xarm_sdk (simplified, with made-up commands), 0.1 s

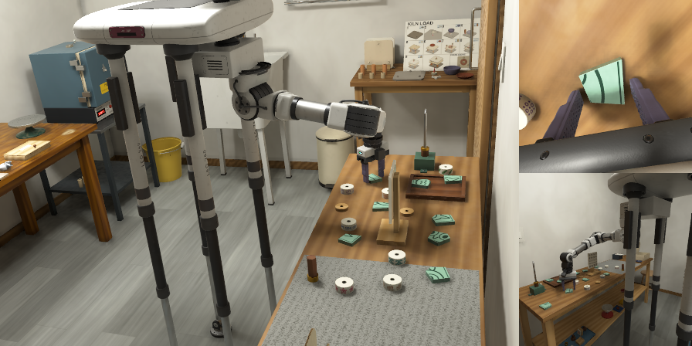R 517 310 20, 0 0 -100, 48 87 0, 61. Base. Camera 1110 -1451 877, -47 78 -40, 87 48 -10
arm.set_servo_cartesian([516.7, 309.9, 19.8, -179.9, 0.3, 151.0])
arm.set_gripper_position(468)
base.move(0.0, 0.0, 0.0)

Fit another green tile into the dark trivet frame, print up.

arm.set_servo_cartesian([516.3, 309.9, 19.1, -179.9, 0.3, 151.0])
arm.set_gripper_position(158)
base.move(-0.1, 0.0, 0.0)
